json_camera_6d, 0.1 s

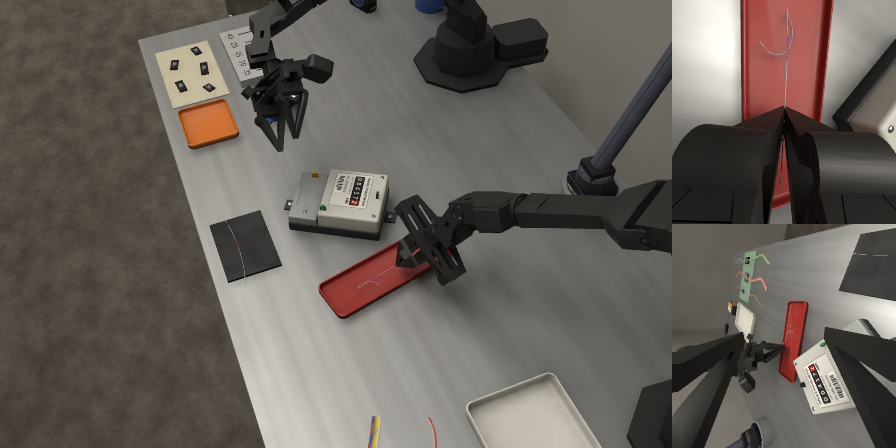R -80 -144 1173, 24 96 -13, -44 23 87, 66. L 113 65 1199, -40 43 81, -50 -84 20, 0. Camera 992, -5 -65 -76
{"right": {"position": [-0.080, -0.144, 1.173], "rotation": [-0.866, 0.153, -0.476, -0.438, 0.225, 0.870], "gripper": 0.066}, "left": {"position": [0.113, 0.065, 1.199], "rotation": [-0.769, 0.327, -0.550, -0.502, -0.841, 0.203], "gripper": 0.000}}

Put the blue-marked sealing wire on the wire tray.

{"right": {"position": [-0.080, -0.144, 1.172], "rotation": [-0.866, 0.151, -0.477, -0.440, 0.226, 0.869], "gripper": 0.066}, "left": {"position": [0.113, 0.066, 1.198], "rotation": [-0.763, 0.326, -0.558, -0.507, -0.838, 0.203], "gripper": 0.000}}
